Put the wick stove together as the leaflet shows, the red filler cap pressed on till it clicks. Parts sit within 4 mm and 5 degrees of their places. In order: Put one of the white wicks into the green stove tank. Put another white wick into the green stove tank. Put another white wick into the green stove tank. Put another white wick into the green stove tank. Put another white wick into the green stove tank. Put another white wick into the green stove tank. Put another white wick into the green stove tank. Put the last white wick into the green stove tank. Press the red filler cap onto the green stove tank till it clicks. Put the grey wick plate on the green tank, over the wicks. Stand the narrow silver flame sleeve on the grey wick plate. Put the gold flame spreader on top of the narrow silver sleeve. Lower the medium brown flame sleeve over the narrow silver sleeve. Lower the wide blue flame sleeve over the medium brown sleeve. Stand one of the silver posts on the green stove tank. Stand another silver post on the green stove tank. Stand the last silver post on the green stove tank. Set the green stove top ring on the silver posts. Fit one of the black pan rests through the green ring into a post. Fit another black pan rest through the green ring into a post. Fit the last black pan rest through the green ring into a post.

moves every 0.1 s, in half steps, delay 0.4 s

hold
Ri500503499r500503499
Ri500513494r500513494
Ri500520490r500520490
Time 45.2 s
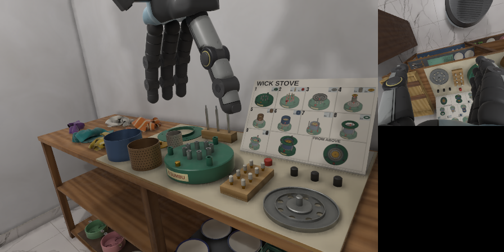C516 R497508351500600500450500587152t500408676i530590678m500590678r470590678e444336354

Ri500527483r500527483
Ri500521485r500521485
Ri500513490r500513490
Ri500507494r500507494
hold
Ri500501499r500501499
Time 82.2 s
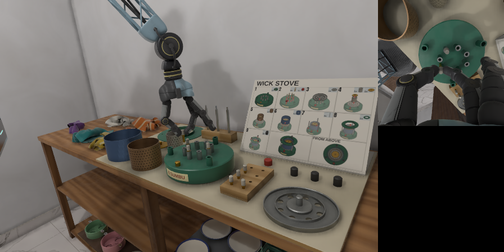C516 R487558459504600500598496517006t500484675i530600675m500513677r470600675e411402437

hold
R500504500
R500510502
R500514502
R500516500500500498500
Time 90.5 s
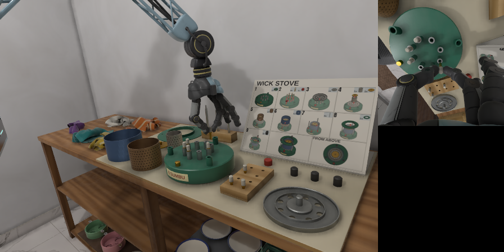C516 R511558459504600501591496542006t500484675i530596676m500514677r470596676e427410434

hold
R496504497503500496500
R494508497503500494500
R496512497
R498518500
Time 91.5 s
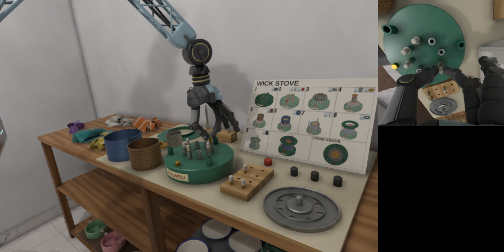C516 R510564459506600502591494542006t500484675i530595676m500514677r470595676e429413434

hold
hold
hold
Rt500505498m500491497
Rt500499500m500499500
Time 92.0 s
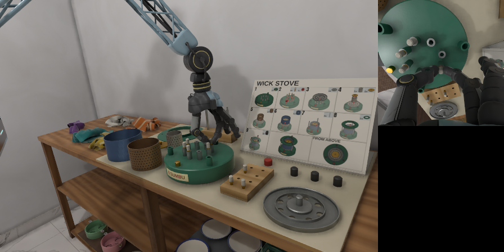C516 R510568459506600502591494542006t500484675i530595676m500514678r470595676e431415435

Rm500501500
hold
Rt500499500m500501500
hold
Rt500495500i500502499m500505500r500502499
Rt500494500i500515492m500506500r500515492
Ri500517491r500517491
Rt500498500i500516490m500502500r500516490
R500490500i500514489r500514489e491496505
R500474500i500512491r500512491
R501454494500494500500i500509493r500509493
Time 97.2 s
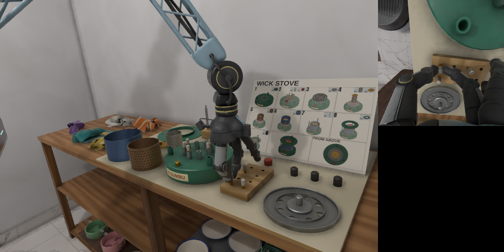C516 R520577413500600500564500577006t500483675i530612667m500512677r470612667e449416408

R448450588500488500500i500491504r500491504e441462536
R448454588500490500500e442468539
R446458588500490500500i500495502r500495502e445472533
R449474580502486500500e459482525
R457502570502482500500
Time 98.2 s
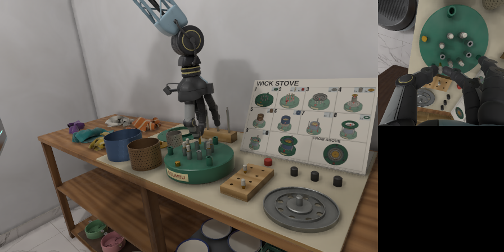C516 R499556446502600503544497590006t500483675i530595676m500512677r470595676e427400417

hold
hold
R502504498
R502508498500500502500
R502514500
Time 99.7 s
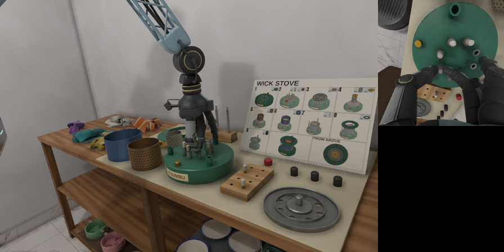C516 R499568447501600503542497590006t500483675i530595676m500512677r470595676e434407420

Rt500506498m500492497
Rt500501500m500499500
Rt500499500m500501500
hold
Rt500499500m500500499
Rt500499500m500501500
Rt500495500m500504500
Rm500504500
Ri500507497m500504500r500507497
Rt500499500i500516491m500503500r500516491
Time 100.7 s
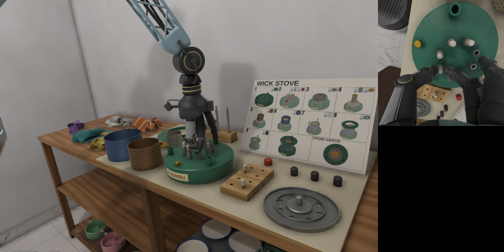C516 R499568447501600503542497590011t500481675i530595676m500515677r470595676e434407420

R500490500i500517491m500503500r500517491
R500474500i500516490r500516490
R509454494498500500500t500500501i500514490r500514490
R527440483i500511491m500501501r500511491
R556452469
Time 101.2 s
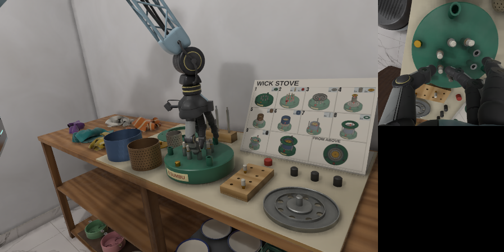C516 R499568447501600503542497590020t500477675i530608669m500520677r470608669e434406419

R581490453498500502500
R597526446
R601542445i500501499r500501499
R597546446498500500500e569562488
R591552447e567568491
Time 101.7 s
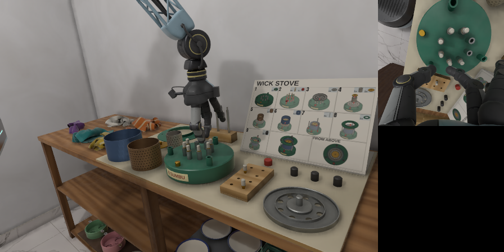C516 R507557443501600502542497591022t500477676i530623658m500522678r470623658e431402416

R568556461498500500500
R534552480
R507534495
R497516504
hold
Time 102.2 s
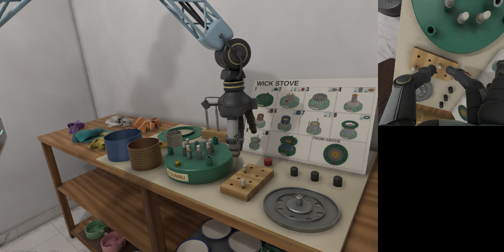C516 R532570428499600500542500591022t500477676i530625657m500522678r470624657e451420412

hold
hold
R500512500
R500524500
R500534500
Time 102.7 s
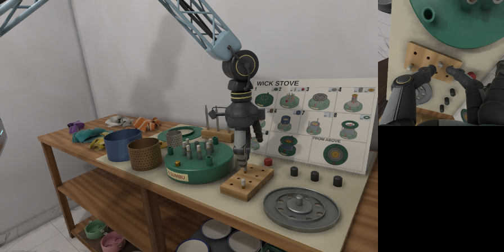C516 R533575428500600500542500591022t500477676i530625657m500522678r470625657e454423412

R500532500
R500520500
hold
hold
hold
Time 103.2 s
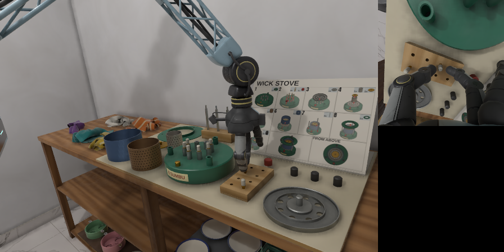C516 R533580428500600500542500591022t500477676i530625657m500522678r470625657e456427413

Rt500504500m500496500
Rt500506500m500494500
Rm500494500
Rt500506500m500494500
Rt500506500m500494500
Rt500501499m500498499
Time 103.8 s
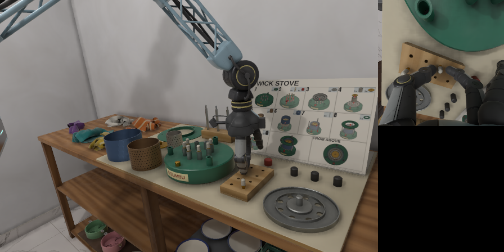C516 R533581428500600500542500591018t500478676i530625657m500520678r470625657e456427413

Rt500505498i500498502m500491496r500498502
Rt500509495i500493506m500484492r500493506
Rt500513494i500493506m500480491r500493506
Rt500512495i500492506m500481492r500492506
R500492498i500492506r500492506
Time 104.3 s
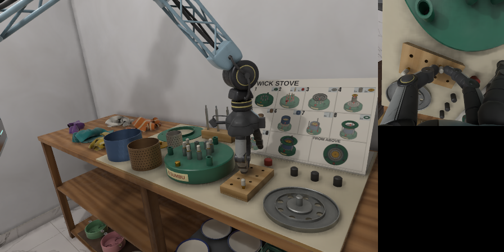C516 R533581428500600500542500591009t500483676i530625657m500515679r470625657e456427413

R500476498i500492506r500492506
R498452502i500492505r500492505
R497424506500498500500i500492505r500492505
R486414524500496500500i500492505r500492505
R467422551502496500500i500492505r500492505
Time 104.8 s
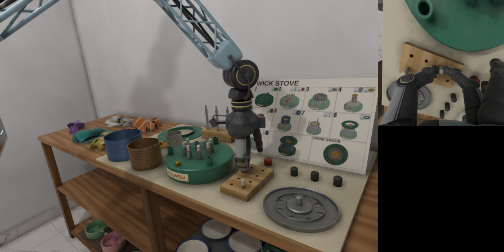C516 R533580428500600500542500591006t500484675i530613666m500514678r470613666e456427413

R450440574502496500500i500492504r500493504
R444448586
R444452588500496500500e444466539
R444454588i500497501r500498501e444470539
R444458590502496500500e449474534
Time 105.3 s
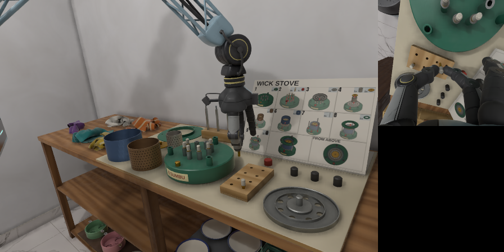C516 R529563435500600501540499592006t500484675i530601674m500514678r470601674e448416412

R444464590502496500500
R450492578502496500500
R461532560502496500500
R476558534502496500500
R491554515
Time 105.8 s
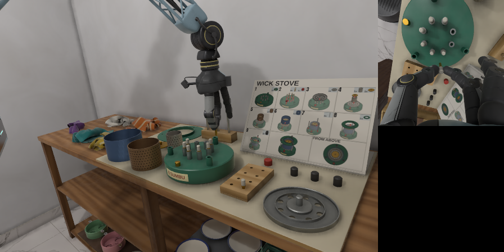C516 R513550459501600502537497593006t500484675i530595676m500514678r470597676e431406422

R498532502502498498500
R500514498
hold
hold
hold
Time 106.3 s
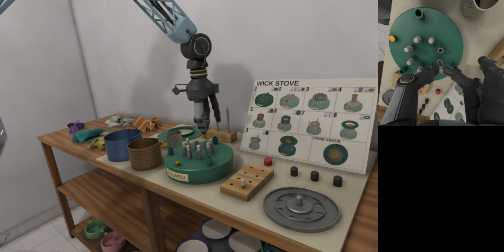C516 R507560468501600503535496594006t500484675i530595676m500514678r470597676e432410427

R498504498504500499500
R499508496507500497500
R499512496
R498514500504500499500
R498522502502500500500
R500526498
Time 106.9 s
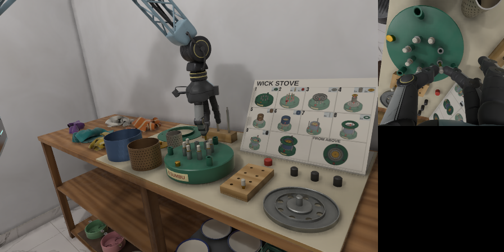C516 R507561468502600505534495594006t500484675i530595676m500514678r470597676e433410427

R500526500
R500522500
R500514500
hold
hold
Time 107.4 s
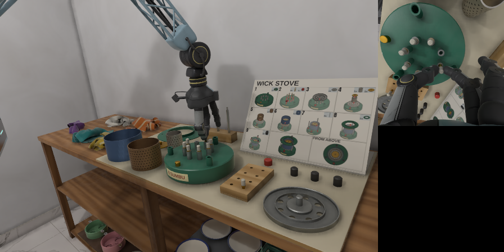C516 R507566467503600507534492594006t500484675i530595676m500514678r470597676e436412426

Rt500509497m500486494
Rt500503499m500495498
Rt500499500m500501500
hold
Rt500499500
Rt500499500m500501500
Rt500497500m500503500
Rt500494500i500510495m500506500r500509495
Ri500519489r500516490
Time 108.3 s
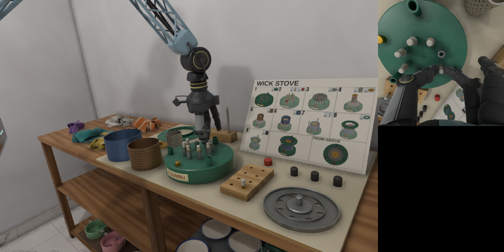C516 R507568467503600507534492594010t500483676i530595676m500516678r470597676e437413426

Ri500520488m500503500r500516490
Ri500518488r500516489
Ri500511492r500513490
R500496500i500507494
R500482500i500504496r500505496
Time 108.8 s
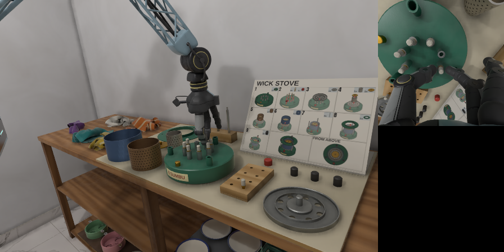C516 R507568467503600508534492594021t500477676i530611667m500521678r470611668e437413426

R501464496
R505442481498500502500
R512434457496500501500
R525458427496500501500i500501500e493474468
R532492400
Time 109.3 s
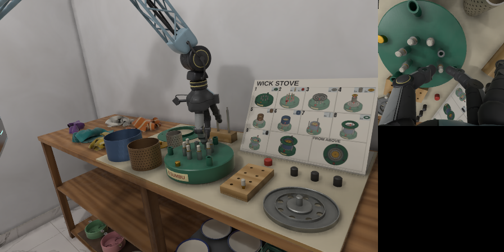C516 R507565467503600508534492594022t500476676i530624658m500521678r470624657e435411425

R536518387497500504500
R536524387497500504500
R534526386496500501500
R536526389
R536526387496500501500
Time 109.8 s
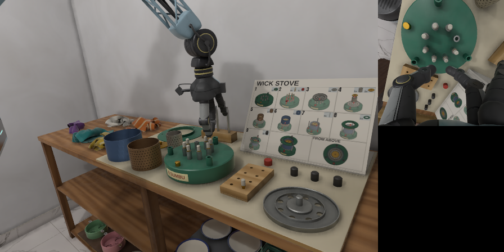C516 R513558448502600505534495594022t500476676i530625657m500521678r470625657e436406416

R536530389
R533538394496502501500e537526462
R529542406e538530470
R519544440496500499500
R508540477
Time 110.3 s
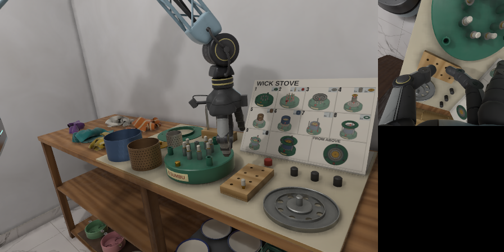C516 R522564422501600502534498594022t500476676i530625657m500521678r470625657e444409405

R500526500
hold
R500500500500500500500
hold
R500500502
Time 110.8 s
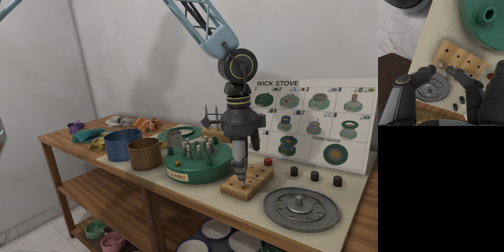C516 R527575406500600500534500594022t500476676i530625657m500521678r470625657e453416399

R500506502
R500518500
R500530500
R500534500
R500528500
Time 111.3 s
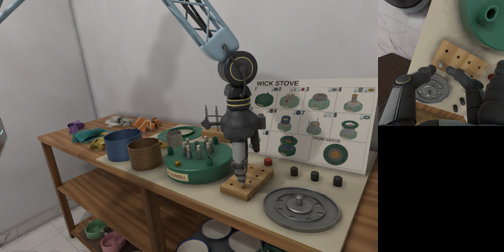C516 R527575406500600500534500594022t500476676i530625657m500521678r470625657e453417399

R500514500
hold
hold
hold
hold
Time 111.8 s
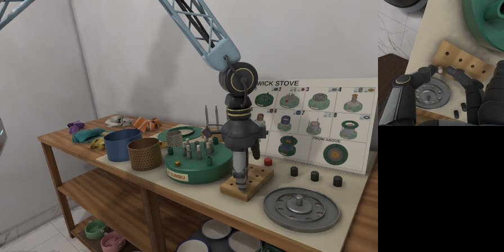C516 R527581407500600500534500594022t500476676i530625657m500521678r470625657e456421400

Rt500503500m500496500
Rt500505500m500495500
Rm500495500
Rt500505500m500495500
Rt500505500m500495500
Rt500505500m500495500
Rt500502499m500496498
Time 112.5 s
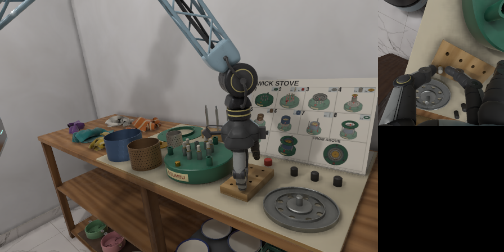C516 R527581407500600500534500594017t500478676i530625657m500519678r470625657e456421400

Rt500506497i500497503m500488495r500497503
Rt500510495i500493506m500482491r500493506
Rt500512495i500492507m500481491r500492506
R500492500i500492506r500492506
R500476500i500492506r500492506
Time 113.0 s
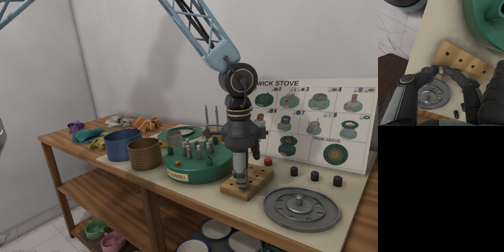C516 R527581407500600500534500594008t500483676i530625657m500515679r470625657e456421400

R500452502i500492506r500492505
R497424508i500492505r500492505
R487416528i500494504r500492505
R475428561502500500500r500492505
R464446587i500496502r500492505
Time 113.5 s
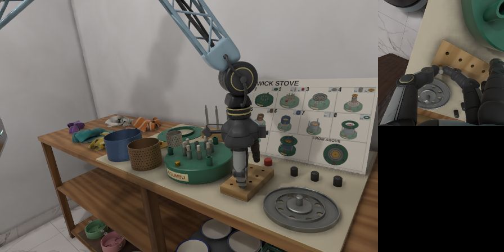C516 R527579407500600500534500594006t500484675i530613667m500513678r470613667e454418399

R459458596500500500500
R456462598500500500500
R456466600i500496502r500499500e453480549
R458468600502500500500e455482549
R458468600i500496502r500499500
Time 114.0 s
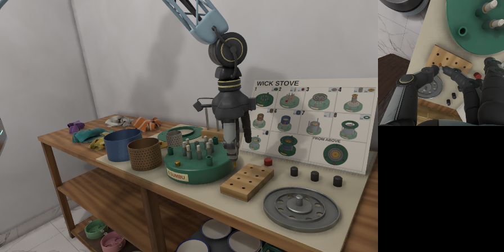C516 R521561420501600501534499594006t500484675i530604672m500513678r470600674e442407405

R458466598i500497501r500497501
R456468598
R456474600502500500500i500497501
R456480602
R462508587502500500500
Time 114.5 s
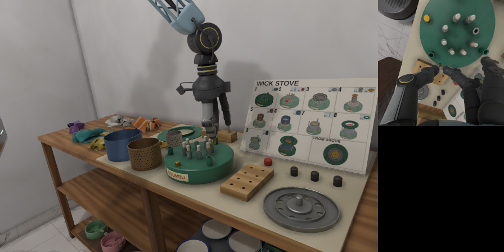C516 R510552445501600502534498594006t500484675i530599675m500513678r470597675e431402416

R475546561502500500500
R489568530
R496560509
R498534502502500498500
R498514500
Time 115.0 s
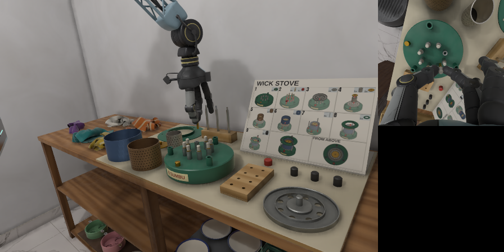C516 R499550469501600503534497594006t500484675i530596676m500513678r470595676e425403426

hold
hold
hold
R501504496502500498500
R501508494504500499500
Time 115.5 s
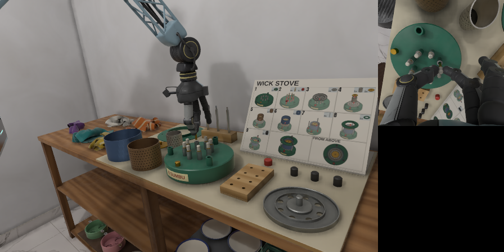C516 R498560471501600504534496594006t500484675i530596676m500513678r470595676e428408429

R501512494
R500516498
R500522502
R500528500
R500528498
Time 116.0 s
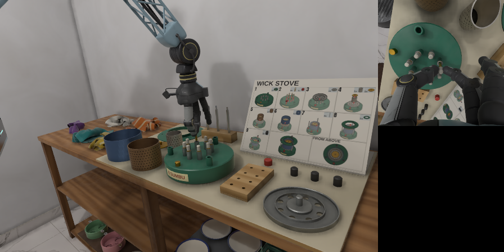C516 R498561471502600505534494594006t500484675i530596676m500513678r470595676e429407428

R498522500
R498512500
hold
hold
hold
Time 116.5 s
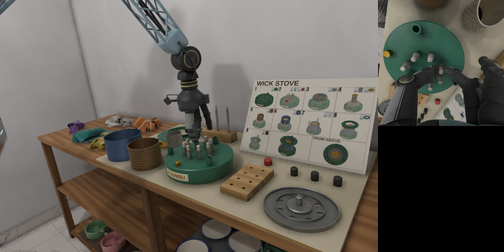C516 R498567470502600505534494594006t500484675i530596676m500513678r470595676e432410429

Rt500509497m500486495
Rt500503499m500495498
Rt500499500m500501500
hold
Rt500499500
Rt500499500m500500499
Rt500497500m500502500
Rt500493500i500510495m500506500r500510495
Rt500494500i500519489m500506500r500519490
Rt500497500i500519488m500504500r500519488
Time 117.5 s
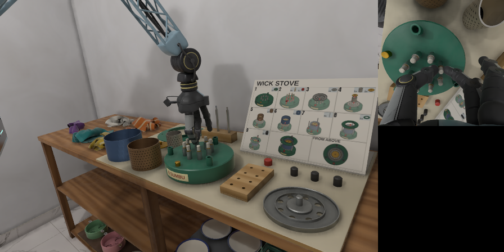C516 R498568470502600506534494594010t500482676i530596676m500515678r470595676e432411429

R500498500i500516489r500514490
R500486500i500511492r500510492
R500472500i500508494r500512490
R500464500r500508493e480482497
R500466500i500502498r500505496
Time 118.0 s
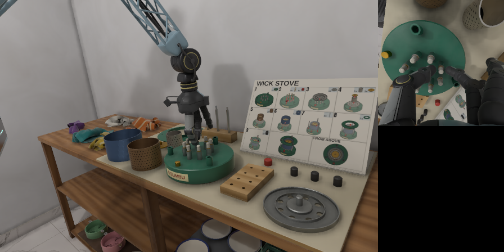C516 R498568470502600506534494594021t500476676i530612667m500521678r470613666e432411429

R500478502
Ri500501499
Ri500503497r500501499
hold
hold
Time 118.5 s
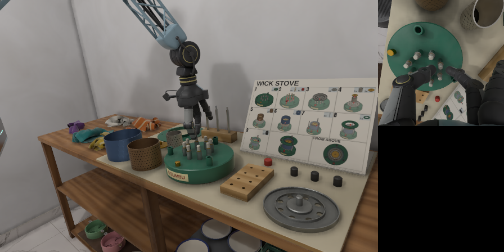C516 R498562471502600506534494594022t500476676i530623658m500521678r470625657e428407428

R500486498500496500500t500496500m500504500
R502474498500488500500t500493500m500508500
R513472494500478502500t500492500m500508500
R528486489499470504500t500494500
R554504481499466506500
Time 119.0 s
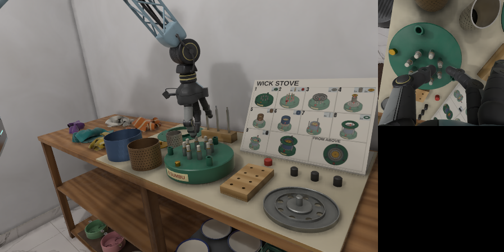C516 R498560471502600506533494594023t500476676i530622659m500522678r470623658e428407427

R576514473499464504500
R589522467499466504500
R594528464497470504500
R593532468497470504500
R591532467498466502500
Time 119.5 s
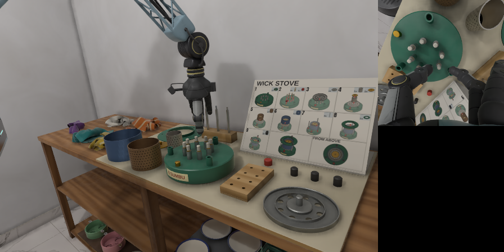C516 R506557468498600505512495599039t500468676i530622659m500530678r470623658e433408423

R587530467500464502500
R587530467500464502500
R591532467498468502500e555576485
R593536468498470502500e553584489
R589538469498470500500
